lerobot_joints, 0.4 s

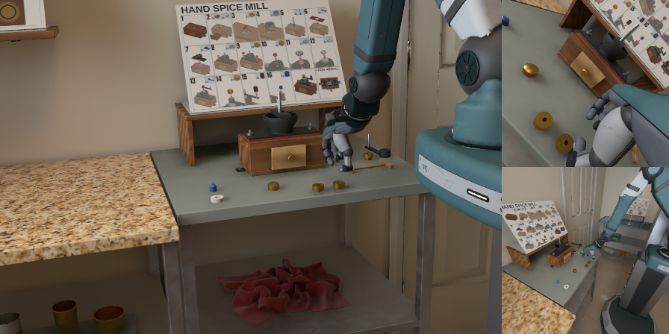R joints 86 35 129 -21 -2, 111 -473 877, -2 -1 -100, 10 -99 1, 20, tips 17 22 107, 17 72 107, 6 43 74. Torso joints 672. Base. Camera 605 750 1273, -23 -93 -28, -97 25 -5
{"j1.pos": 85.6, "j2.pos": 34.7, "j3.pos": 128.7, "j4.pos": -20.9, "j5.pos": -1.8, "grip.pos": 21, "thumb_x.pos": 16.6, "thumb_y.pos": 22.0, "thumb_z.pos": 106.6, "index_x.pos": 16.7, "index_y.pos": 71.7, "index_z.pos": 107.5, "middle_x.pos": 6.4, "middle_y.pos": 43.2, "middle_z.pos": 74.3, "t1.pos": 671.7, "forward.pos": 0.0, "left.pos": 0.0, "turn_left.pos": 0.0}

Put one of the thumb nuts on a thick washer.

{"j1.pos": 85.3, "j2.pos": 34.8, "j3.pos": 131.5, "j4.pos": -23.1, "j5.pos": -0.1, "grip.pos": 21, "thumb_x.pos": 16.7, "thumb_y.pos": 21.7, "thumb_z.pos": 105.9, "index_x.pos": 16.4, "index_y.pos": 71.8, "index_z.pos": 107.4, "middle_x.pos": 6.4, "middle_y.pos": 43.2, "middle_z.pos": 73.7, "t1.pos": 671.7, "forward.pos": -0.1, "left.pos": 0.0, "turn_left.pos": 0.0}
